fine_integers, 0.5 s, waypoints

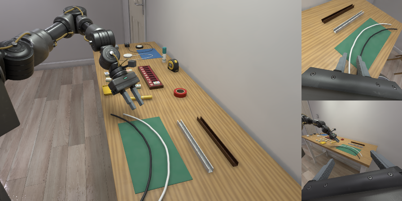R 429 -117 1037, 23 96 -16, 95 -18 26, 110. L 381 480 873, 68 -17 -71, -25 -97 0, 30. Camera 769 -100 1322, -42 74 -53, 87 49 0
42921,-11678,103681,-13848,-14348,-14600,11000,38089,47994,87342,27977,-3528,11524,2976

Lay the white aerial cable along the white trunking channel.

42928,-11682,103680,-13848,-14347,-14597,11000,41434,47298,81801,28002,-3679,11370,2976
